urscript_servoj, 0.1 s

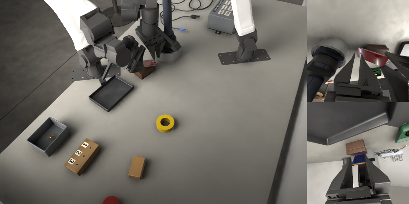R joints 40 -36 153 51 39 -74, 103 -127 48, -39 68 -61, -87 -50 0, 38. L joints 92 21 93 63 83 -61, 67 -56 57, -12 -5 -99, 45 -90 -1, 17. Camera 742 -111 652, -61 3 -79, 10 99 -5
servoj([0.6908, -0.6258, 2.6745, 0.8817, 0.6802, -1.2990]) # right
rq_move(125) # right
servoj([1.6038, 0.3683, 1.6252, 1.0928, 1.4526, -1.0724]) # left
rq_move(197) # left

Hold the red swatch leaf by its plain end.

servoj([0.6766, -0.6258, 2.6676, 0.9101, 0.6789, -1.3222]) # right
rq_move(137) # right
